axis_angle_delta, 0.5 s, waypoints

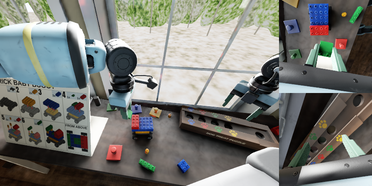R 368 -499 936, -1 0 -100, -94 -33 1, 81. L 445 -34 980, -1 0 -100, -89 46 1, 30. Base. Camera 205 -21 1289, 72 -18 -67, -25 -97 0

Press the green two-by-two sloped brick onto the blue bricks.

right position: -2.3 -7.3 -2.1; rotation: -0.02 0.01 -1.00 34.1
left position: 0.6 -6.7 -6.1; rotation: -0.02 -0.02 1.00 15.3; gripper: 0.0
base: 0.0 0.0 0.0
